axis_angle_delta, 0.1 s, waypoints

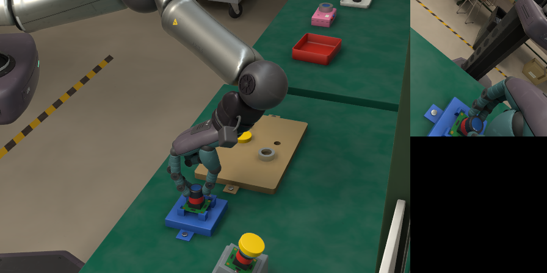R 479 -302 866, 0 -1 -100, -94 35 -1, 17, tips 12 29 124, 24 59 125, 7 62 125, -10 43 56, -22 42 51. Camera 471 -1248 1577, 2 84 -54, 100 -5 -3

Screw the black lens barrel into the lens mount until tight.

position: 0.1 0.3 -0.3; rotation: 0.05 0.00 -1.00 13.4; gripper: 0.3; thumb: 0.5 1.7 -0.5; index: -0.2 -0.8 -0.3; middle: -0.1 -0.8 -0.3; ring: 0.0 -0.1 0.0; little: 0.0 0.0 0.0
